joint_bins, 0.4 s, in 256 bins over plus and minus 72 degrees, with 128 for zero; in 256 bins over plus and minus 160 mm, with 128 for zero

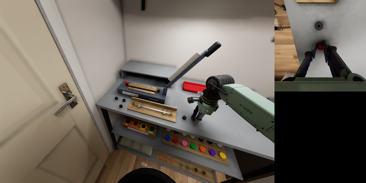R joints 84 102 -86 107 -78 90 -59, 640 -236 23, 0 0 -100, 99 -13 0, 24. Torso joints 618. Base. Head 13 40. Camera 239 18 507, 75 17 -64, 22 -98 0

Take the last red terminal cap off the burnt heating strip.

128 128 128 128 128 128 128 66 128 128 128 128 128 128
